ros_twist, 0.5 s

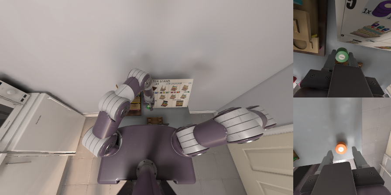R 112 -359 55, 1 0 -100, 3 -100 0, 62. L 394 -19 89, 0 0 -100, 3 -100 0, 40. Base. Head 0 60. Camera 8 -3 920, 50 0 -87, 0 -100 0

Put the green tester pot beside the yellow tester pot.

right_twist: {linear: {x: 0.000, y: 0.000, z: 0.000}, angular: {x: 0.00, y: 0.00, z: 0.00}}
right_gripper: {position: 0.062}
left_twist: {linear: {x: 0.070, y: 0.150, z: 0.132}, angular: {x: 0.00, y: 0.00, z: 0.00}}
left_gripper: {position: 0.034}
cmd_vel: {linear: {x: 0.000, y: 0.000}, angular: {z: 0.000}}
head: {pan: 0.00, tilt: 0.00}
